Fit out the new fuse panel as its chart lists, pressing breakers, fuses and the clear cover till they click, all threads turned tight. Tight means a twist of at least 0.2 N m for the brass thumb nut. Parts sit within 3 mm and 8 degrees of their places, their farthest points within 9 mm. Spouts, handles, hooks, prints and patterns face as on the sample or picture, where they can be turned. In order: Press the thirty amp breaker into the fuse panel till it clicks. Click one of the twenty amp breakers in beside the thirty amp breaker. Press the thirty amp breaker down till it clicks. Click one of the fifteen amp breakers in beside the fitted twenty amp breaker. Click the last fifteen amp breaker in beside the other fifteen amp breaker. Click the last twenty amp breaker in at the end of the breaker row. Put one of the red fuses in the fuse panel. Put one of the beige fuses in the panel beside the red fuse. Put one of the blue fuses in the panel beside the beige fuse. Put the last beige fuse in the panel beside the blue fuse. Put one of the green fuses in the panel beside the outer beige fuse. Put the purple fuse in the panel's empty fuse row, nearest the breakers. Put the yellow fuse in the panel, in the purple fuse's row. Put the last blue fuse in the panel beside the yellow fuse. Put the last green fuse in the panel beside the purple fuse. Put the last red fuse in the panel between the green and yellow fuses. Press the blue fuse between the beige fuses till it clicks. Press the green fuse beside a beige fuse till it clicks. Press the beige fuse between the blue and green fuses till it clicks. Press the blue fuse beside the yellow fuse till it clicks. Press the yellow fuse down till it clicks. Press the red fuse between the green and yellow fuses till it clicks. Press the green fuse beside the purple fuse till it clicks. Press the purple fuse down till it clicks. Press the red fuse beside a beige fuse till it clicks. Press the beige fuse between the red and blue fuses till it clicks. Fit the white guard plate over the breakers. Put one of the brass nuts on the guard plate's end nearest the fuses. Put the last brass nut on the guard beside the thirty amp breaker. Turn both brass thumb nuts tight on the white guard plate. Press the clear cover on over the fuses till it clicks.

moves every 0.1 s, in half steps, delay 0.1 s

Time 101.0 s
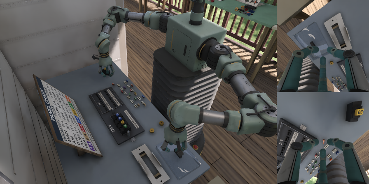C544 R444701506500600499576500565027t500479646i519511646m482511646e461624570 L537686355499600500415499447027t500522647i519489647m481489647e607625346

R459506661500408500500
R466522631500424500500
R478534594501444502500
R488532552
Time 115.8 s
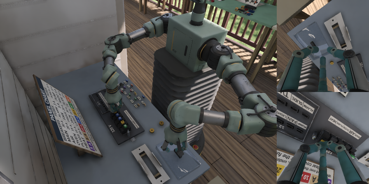C544 R465705426500600500553500415000t500495646i505503646m495503646e463641496 L537686355500600500415500447027t500522647i519489647m481489647e606626346

R498490501
R501490502
hold
hold
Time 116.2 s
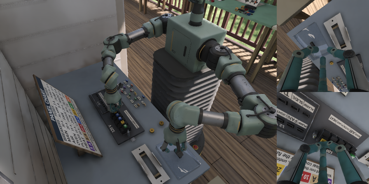C544 R465704425501600500553500415000t500496646i505504646m495504646e463640496 L536686354500600500415500447027t500522647i519489647m481489647e607625346

hold
hold
R503486525500482500500t500529477i464478462m535479463
R506478549500460500500t500513489i480488482m519488482
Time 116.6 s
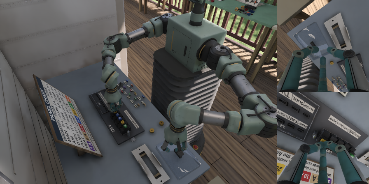C544 R465704426500600500553500415000t500496646i505504646m495504646e462640496 L537686355499600500415500447027t500522647i519489647m481489647e607625346

R510476588500426500500t500493498i503501497m497502497
R512484617500400500500t500485501i512507501m488507501
R514492638500382500500m489508502
R515496646500374500500m491506503
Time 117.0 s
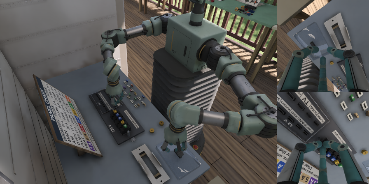C544 R466701439500600500583500444010t500486645i510506645m489506645e458636507 L537686355500600500415500447027t500522647i519489647m481489647e607625346

R518498649501372497500
R518498649501372497500t500499500m499500500
R519504647501372497500t500501500
R517512641500376500500i500499500
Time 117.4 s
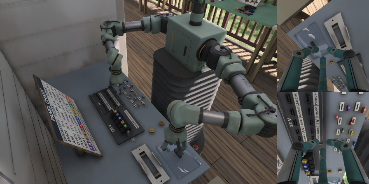C544 R469701462500600500599500511024t500480646i517510647m483510647e454631528 L537686355500600500415500447027t500522647i519489647m481489647e607625346

R517538618500398500500
R512562587500424500500t500501500m501499500
R509576552502454499500
R504574526
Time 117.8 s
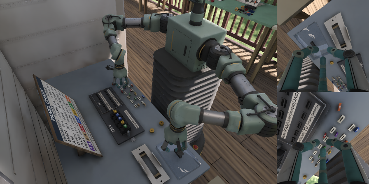C544 R471707480500600500579500561022t500481646i517509647m484510646e454629545 L537686355499600500415500447027t500522647i519489647m481489647e607625346

R502552510
hold
hold
hold
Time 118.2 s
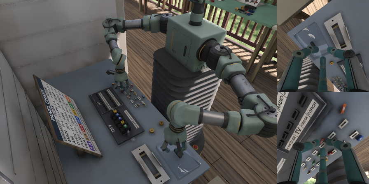C544 R471716482500600501575499566021t500482646i517509647m484509646e455634547 L536686355500600500415500447027t500522647i519489647m481489647e607625346

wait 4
R500498500
hold
hold
hold
R501508502
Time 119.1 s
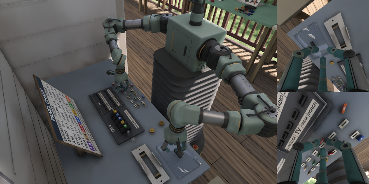C544 R471716482500600500575500566021t500482646i517509647m484509646e455634546 L537686355500600500415500447027t500522647i519489647m481489647e607625346

R501516502
R501524502
R501524502
R501518502
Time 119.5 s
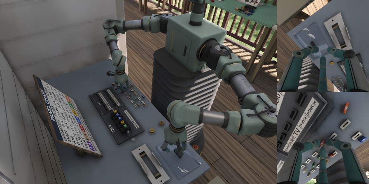C544 R471719482500600501575500566021t500482646i517509647m484509646e455636546 L537686355500600500415500447027t500522647i519489647m481489647e607625346

hold
hold
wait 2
Rt500505500i495497500m504498500
hold
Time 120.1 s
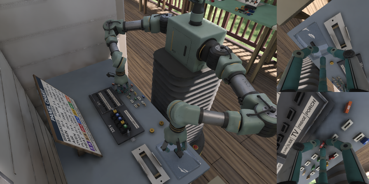C544 R471721482500600500575500566021t500482646i517509647m485509646e455637546 L537686355500600500415500447027t500522647i519489647m481489647e607625346

Rt500505500i495497499m504498500
Rt500505500i495497499m504498500
Rt500505500i495497500m504498500
Rt500501500i499500500m500499500
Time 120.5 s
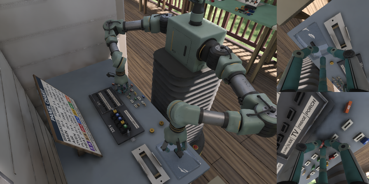C544 R471721482500600500575500566011t500487647i512506647m488507647e455637546 L537686355500600500415500447027t500522647i519489647m481489647e607625346

Rt500503497i496498497m504497497
Rt500507496i493495495m508494495
Rt500509495i491493494m510493494
Ri493494495
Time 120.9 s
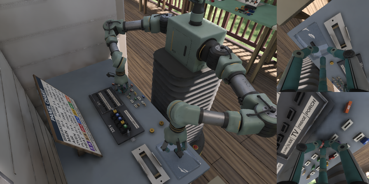C544 R471721482500600500575500566005t500488646i508506645m491506645e455637546 L537686355500600500415500447027t500522647i519489647m481489647e607625346

Ri493494495
Rt500506497i497497498m503497498
hold
hold
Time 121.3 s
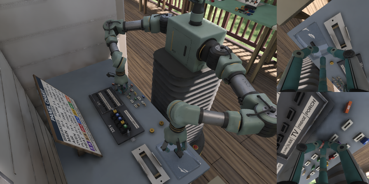C544 R471721482500600500575500566003t500489646i506505644m493505645e455637546 L537686355500600500415500447027t500522647i519489647m481489647e607625346

R500484500498494501500i497496498
R496458495498486501500
R489442483498460501500
R478446465498424501500
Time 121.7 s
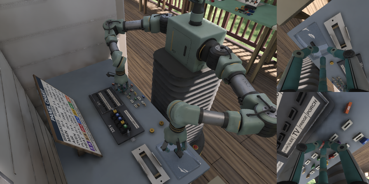C544 R471719481500600500573500568003t500489646i506506645m493506645e455636546 L537686355500600500415500447027t500522647i519489647m481489647e607625346

R473464451496392501500
R467480442496372501500
R464492439496364500500i496495497m504495497
R462496435494360500500t500507497i495494497m505495497
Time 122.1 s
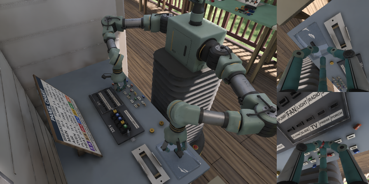C544 R467712474500600498532501595003t500489646i506506645m493506645e454628540 L537686355500600500415500447027t500522647i519489647m481489647e607625346

R461498436493360498500t500508496i494494496m506494496
R461496436493360498500
R461496438495360498500
R463496437495362498500
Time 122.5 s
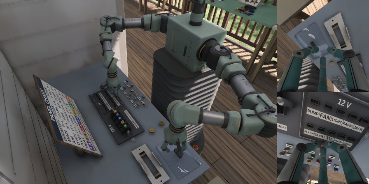C544 R460712464503600497457504590003t500489646i506505645m493505645e453624530 L537686355500600500415500447027t500522647i519489647m481489647e607625346

R463498437495364498500
R463498437497366497500
R464498439496366495500
R464498439498366494500
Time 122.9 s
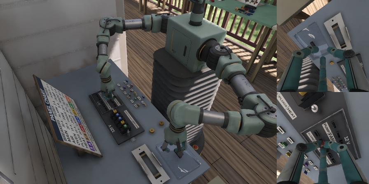C544 R454712453507600498407507537003t500489646i506505645m493505645e455622518 L537686355500600500415500447027t500522647i519489647m481489647e607625346

R467500442499372496500
R474508450499390496500
R481514462499414498500
R488512479499448498500
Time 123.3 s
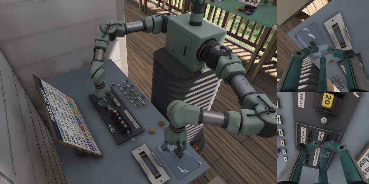C544 R449712443509600503406510468003t500489646i506505645m493505645e458624505 L537686354500600500415500447027t500522647i519489647m481489647e607625346

R495506491500474500500t500507497i497495498m503496498
Rt500506497i498496498m502496498
hold
hold
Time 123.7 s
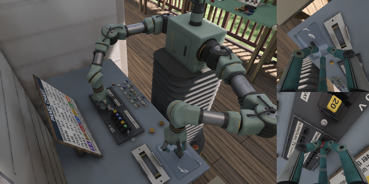C544 R447714440509599505415510448003t500488646i506505645m493505645e460626500 L537686355500600500415500447027t500522647i519489647m481489647e607625346

hold
R503502503t500511494i492492494m508493494
R503510503t500517491i485488489m515489489
R503518503t500518490i483487487m517487487
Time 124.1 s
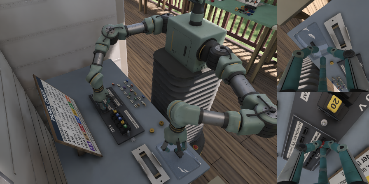C544 R447715440509599505415510448002t500489646i506505644m493505644e460626499 L537686355500600500415500447027t500522647i519489647m481489647e607625346

R501526504
R504528505i483489487m517489487
R504528505t500520488i480487484m520488485
R504530505t500522486i478486481m522486482
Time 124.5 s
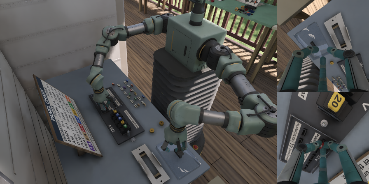C544 R447717441508600505415510448000t500489646i505504644m494504643e460628499 L537686355499600500415499447027t500522647i519489647m481489647e607625346

R504528505t500524484i476484478m524485479
R504524505
R503508503i476485479
R501496504
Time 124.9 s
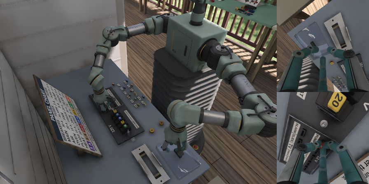C544 R447718440508600505415509448000t500489645i504504643m495504643e460629499 L537686355499600500415499447027t500522647i519489647m481489647e607625346

R501492504
hold
hold
hold
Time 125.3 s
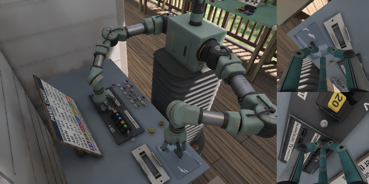C544 R447718441509599506415510448000t500489645i505504643m495504643e460628499 L536686354500600500415500447027t500522647i519489647m481489647e607625346

Rt500519489i481488485m519488485
Rt500506497i493495496m507496496
Rt500499500i501500500m499500500
Rt500498500i502501500m498501500
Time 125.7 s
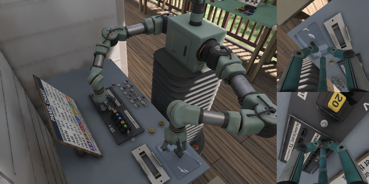C544 R447718441509599505415510448002t500488646i505505644m494505644e460628499 L537686355500600500415500447027t500522647i519489647m481489647e607625346

Rt500497499i502501499m498501499
Rt500497499i503501499m498501499
hold
Rt500499500
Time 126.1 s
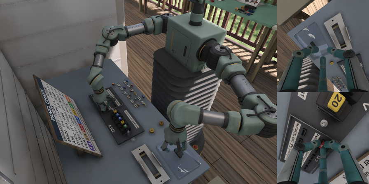C544 R447717441509599505415510448009t500484645i509507643m491506643e460628499 L537686355500600500415500447027t500522647i519489647m481489647e607625346

R503496501m499500500
R501484502
R503470503498500501500
R515454505495498508500
R533446509490498514500i502501501m498501501
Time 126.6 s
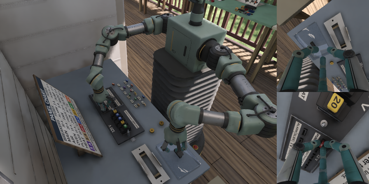C544 R447716440509599505415510448010t500484645i509507643m491506643e460627499 L537686355500600500415500447027t500522647i519489647m481489647e607625346

R572452515490496514500t500499501i504502502m496502502
R607466523493496511500t500498501i505502503m495502503
R635482528496494506500i505502502m496502502
R646490530m497501501
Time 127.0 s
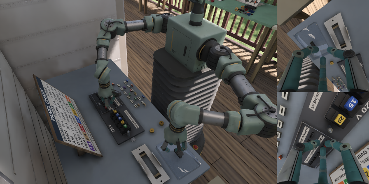C544 R456709442501600501416502446015t500483646i512508645m487508645e458618505 L537686355500600500415500447027t500522647i519489647m481489647e607625346

R653494530498494501500m498501501
R653498530499494498500
R646508530499492498500
R631522529
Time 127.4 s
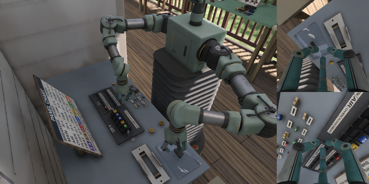C544 R480708446500600500418500443020t500482646i515509646m485509646e458615504 L537686355500600500415500447027t500522647i519489647m481489647e607625346

R598538522
R561548515
R531540508
hold
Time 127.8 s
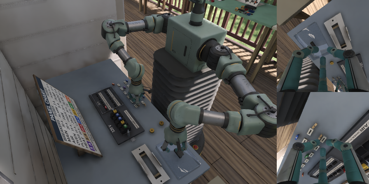C544 R497713449500600500419500441020t500482646i516509646m484509647e460619498 L537686355500600500415500447027t500522647i519489647m481489647e607625346

R503508503500498500500
hold
hold
hold
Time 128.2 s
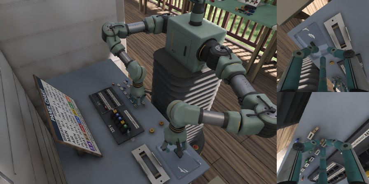C544 R499716450500600500420500440020t500482646i516509646m484509647e461622497 L537686355500600500415500447027t500522647i519489647m481489647e607625346

R501506504500502500500
R501516504
R501524504
R503524503500502500500
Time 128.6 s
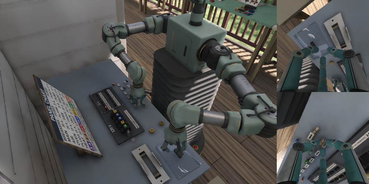C544 R499718450500600500419500441020t500482646i516509646m484509647e461622497 L537686355500600500415500447027t500522647i519489647m481489647e607625346

hold
hold
R501502502
hold
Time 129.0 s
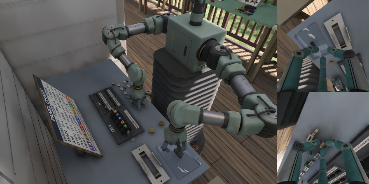C544 R499720450500600500419500442020t500482646i516509646m484509647e461625496 L537686355500600500415500447027t500522647i519489647m481489647e607625346

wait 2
Rt500505500i497498500m504498500
hold
Rt500505500i496498500m504498500
Rt500505500i496498500m504497500
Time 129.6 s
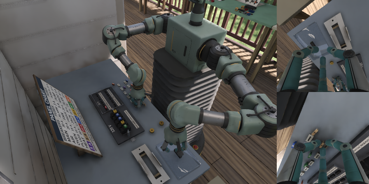C544 R499720450500600500419500442015t500486647i514508646m486508647e461625496 L537686355500600500415500447027t500522647i519489647m481489647e607625346

Rt500505500i496498500m504497500
R501500504t500501500i500499500m501500500
Rt500503497i496497497m504497497
Rt500506496i492494495m508495495
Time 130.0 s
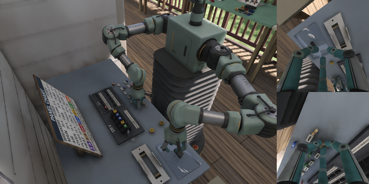C544 R499720450500600500419500442010t500488647i511508647m489507647e461625496 L537686355500600500415500447027t500522647i519489647m481489647e607625346

Rt500509495i490493494m510494494
Rm508495495
Rt500509496i496495497m504495497
Rt500508496i495495496m506495496
